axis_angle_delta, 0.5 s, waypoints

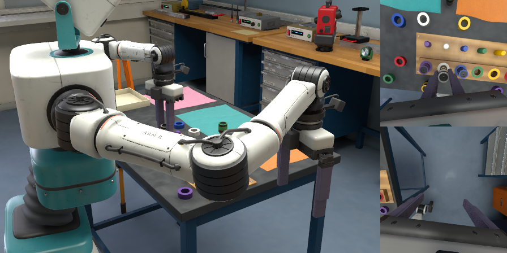R 485 -355 115, 0 0 -100, 0 -100 0, 128. L 360 224 57, 0 0 -100, 44 -90 0, 31. Base. Camera -26 -1048 628, 32 86 -39, 93 -35 -2

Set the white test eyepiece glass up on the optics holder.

right position: 0.0 0.0 0.0
left position: 0.1 0.1 -0.7; gripper: 2.5
base: 0.0 0.0 0.0
